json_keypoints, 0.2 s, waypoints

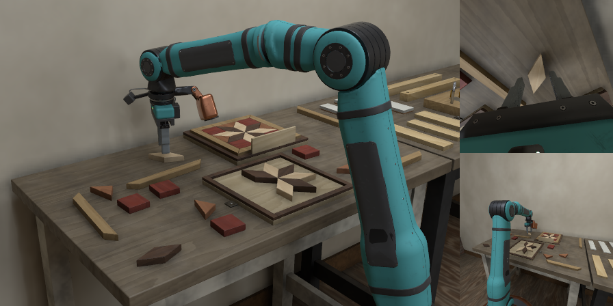R 744 213 45, 0 0 -100, 95 -31 0, 52. Base. Camera -562 841 615, 78 -50 -38, -54 -84 0
{"arm": {"points": [744.6, 212.7, 164.8, 710.4, 224.1, 44.9, 778.4, 201.6, 44.7]}, "base": [0.0, 0.0, 0.000]}

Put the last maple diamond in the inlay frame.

{"arm": {"points": [744.5, 212.5, 148.4, 710.2, 223.9, 28.4, 778.3, 201.4, 28.3]}, "base": [0.1, -0.2, 0.000]}
